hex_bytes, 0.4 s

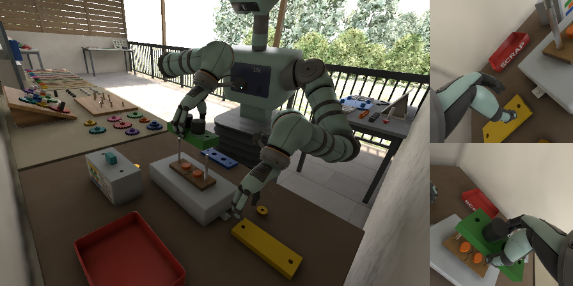R -47 211 493, 0 100 0, -71 0 -70, 49, tips 13 8 104, 20 70 105, 5 70 105. L 96 332 350, -1 100 0, 70 1 71, 46, tips 13 -10 105, 20 -69 105, 5 -70 106. Base. Camera 1185, 3 44 90, 100 -7 0

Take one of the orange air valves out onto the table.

4D9805828800800800941800800800800800800800800800C838056AE80080080098D8007C77FA8008227FD8008237FA800800800
